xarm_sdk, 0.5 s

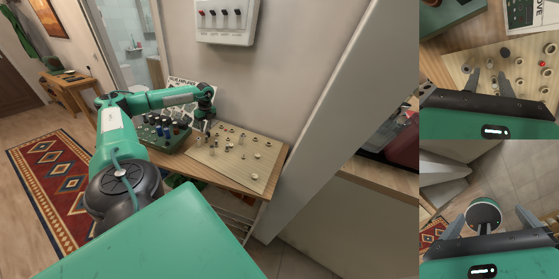R 552 -186 250, 0 0 -100, 0 -100 0, 110. L 484 588 109, 0 0 -100, 100 -8 0, 40. Base. Head 52 40. Camera 108 68 566, 47 60 -64, 79 -62 0
right.set_servo_cartesian([551.5, -186.2, 249.6, 179.9, 0.1, 0.0])
right.set_gripper_position(850)
left.set_servo_cartesian([484.5, 588.1, 109.0, -179.7, 0.1, 85.1])
left.set_gripper_position(306)
base.move(0.0, 0.0, 0.0)
head.move(51.9, 39.9)

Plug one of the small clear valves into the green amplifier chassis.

right.set_servo_cartesian([550.7, -186.1, 250.1, 179.9, 0.1, 0.0])
left.set_servo_cartesian([485.2, 587.5, 94.6, -180.2, -0.1, 85.1])
base.move(0.1, 0.0, 0.0)
